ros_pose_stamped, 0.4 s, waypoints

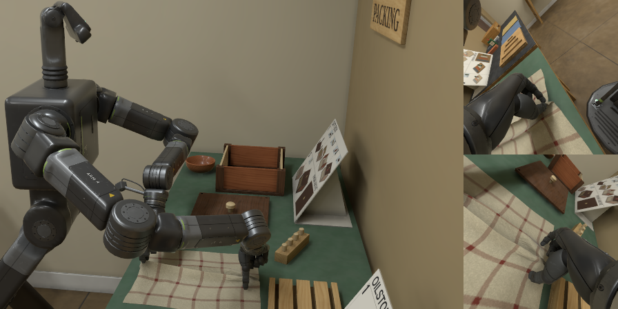R 518 -183 14, 0 0 -100, 12 99 0, 45, tips 15 6 124, 15 87 125, 7 44 74, -10 41 66, -21 39 60. L 242 -148 45, 0 0 -100, 13 99 0, 0, tips 13 -39 123, 17 -52 124, 6 -45 63, -10 -43 56, -22 -42 51. Base. Camera 416 -1389 766, 4 95 -32, 100 -3 3
right_pose: {position: {x: 0.5180, y: -0.1826, z: 0.0142}, orientation: {x: 0.062, y: 0.998, z: -0.001, w: 0.001}}
right_gripper: {position: 0.0447}
right_thumb: {thumb_x: 0.0150, thumb_y: 0.0059, thumb_z: 0.1241}
right_index: {index_x: 0.0151, index_y: 0.0874, index_z: 0.1254}
right_middle: {middle_x: 0.0066, middle_y: 0.0439, middle_z: 0.0745}
right_ring: {ring_x: -0.0096, ring_y: 0.0407, ring_z: 0.0658}
right_little: {little_x: -0.0210, little_y: 0.0390, little_z: 0.0598}
left_pose: {position: {x: 0.2420, y: -0.1483, z: 0.0454}, orientation: {x: -0.063, y: -0.998, z: -0.001, w: 0.001}}
left_gripper: {position: 0.0000}
left_thumb: {thumb_x: 0.0131, thumb_y: -0.0391, thumb_z: 0.1235}
left_index: {index_x: 0.0172, index_y: -0.0518, index_z: 0.1242}
left_middle: {middle_x: 0.0062, middle_y: -0.0449, middle_z: 0.0629}
left_ring: {ring_x: -0.0100, ring_y: -0.0431, ring_z: 0.0559}
left_little: {little_x: -0.0221, little_y: -0.0421, little_z: 0.0506}
base: {forward: 0.0000, left: 0.0000, turn_left: 0.000}

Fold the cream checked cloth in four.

right_pose: {position: {x: 0.5173, y: -0.1832, z: 0.0101}, orientation: {x: 0.062, y: 0.998, z: -0.004, w: 0.000}}
right_gripper: {position: 0.0294}
right_thumb: {thumb_x: 0.0150, thumb_y: 0.0132, thumb_z: 0.1247}
right_index: {index_x: 0.0152, index_y: 0.0825, index_z: 0.1253}
right_middle: {middle_x: 0.0065, middle_y: 0.0438, middle_z: 0.0745}
right_ring: {ring_x: -0.0097, ring_y: 0.0407, ring_z: 0.0659}
right_little: {little_x: -0.0208, little_y: 0.0390, little_z: 0.0599}
left_pose: {position: {x: 0.2423, y: -0.1483, z: 0.0453}, orientation: {x: -0.063, y: -0.998, z: -0.001, w: 0.001}}
left_thumb: {thumb_x: 0.0169, thumb_y: -0.0532, thumb_z: 0.1184}
left_index: {index_x: 0.0190, index_y: -0.0400, index_z: 0.1191}
left_middle: {middle_x: 0.0062, middle_y: -0.0450, middle_z: 0.0628}
left_ring: {ring_x: -0.0098, ring_y: -0.0434, ring_z: 0.0556}
left_little: {little_x: -0.0215, little_y: -0.0414, little_z: 0.0511}
base: {forward: 0.0000, left: -0.0001, turn_left: 0.000}
